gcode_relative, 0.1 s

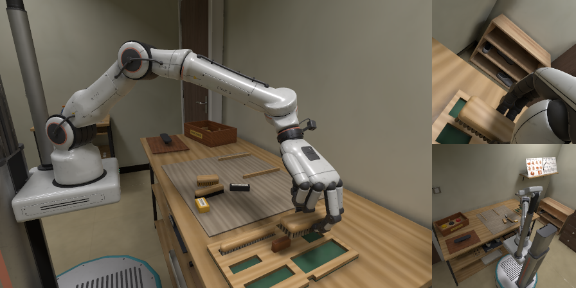R 621 -536 108, -2 1 -100, 0 -100 -1, 43, tips 21 35 177, 34 99 178, 9 99 178, -14 61 79, -31 60 72. Base. Camera 206 -870 440, 40 87 -29, 91 -41 1

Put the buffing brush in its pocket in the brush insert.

G91 G1 X2.9 Y-10.1 Z-12.2 A0.1 B-0.1 C0.9 S27.7
